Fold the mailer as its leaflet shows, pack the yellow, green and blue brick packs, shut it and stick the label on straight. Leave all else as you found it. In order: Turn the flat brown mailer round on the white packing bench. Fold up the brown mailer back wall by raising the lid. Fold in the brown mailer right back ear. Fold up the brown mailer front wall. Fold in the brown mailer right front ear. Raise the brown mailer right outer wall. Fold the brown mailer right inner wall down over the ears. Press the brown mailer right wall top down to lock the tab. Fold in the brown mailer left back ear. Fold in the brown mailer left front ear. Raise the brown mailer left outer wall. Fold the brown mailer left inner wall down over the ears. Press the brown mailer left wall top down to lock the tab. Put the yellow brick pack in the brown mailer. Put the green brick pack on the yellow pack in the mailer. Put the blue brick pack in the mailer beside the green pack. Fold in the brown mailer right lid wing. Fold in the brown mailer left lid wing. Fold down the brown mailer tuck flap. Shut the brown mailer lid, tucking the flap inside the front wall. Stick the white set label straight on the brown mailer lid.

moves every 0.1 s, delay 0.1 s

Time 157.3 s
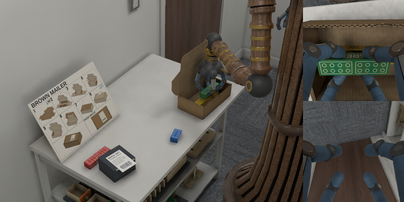C537 R690823844468594514405469496066t500457679i543500679m500543679r458500679e717782733 L569850732500600500509500400052t500537677i535501678m499465678r466500678e606775635

L500504499t500498499i497499499m502502499r502502499
Lt500501500i501500500m500499500r499500500
Lm500499500r499500500
Lt500502500i502499500m501498500r498501500
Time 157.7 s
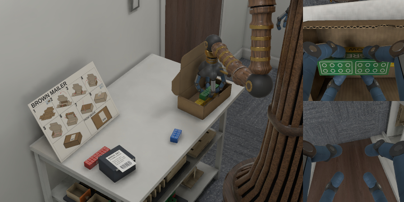C537 R690823844468594514405469496066t500457679i543500679m500543679r458500679e717782733 L569851732500600500510500400054t500538678i536502678m498464678r464499678e607775635

Lt500503500i503499500m501497500r498501500
Lt500503500i503499500m501497500r497501500
hold
Li503500500m500497500r497500500
Lm501497500r497500500
Lt500501501i503499500
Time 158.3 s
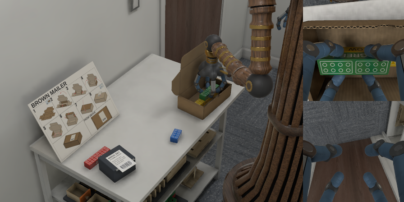C537 R690823844468594514405469496066t500457679i543500679m500543679r458500679e717782733 L569851732500600500510500400062t500541678i540501678m499460678r460500678e607775635

Lm501498500r498500500
Lt500501501
L501497499t500502501i502500501m500498501r498500501
L503484498
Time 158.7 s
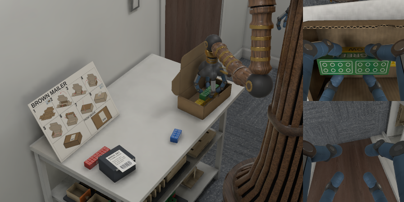C537 R690823844468594514405469496066t500457679i543500679m500543679r458500679e717782733 L569850732500600500510500400066t500543679i543500678m500457679r458500678e607775635

L504470495t500501500m500499500
L503463488500499500500
L498463479
L488472470500498500500
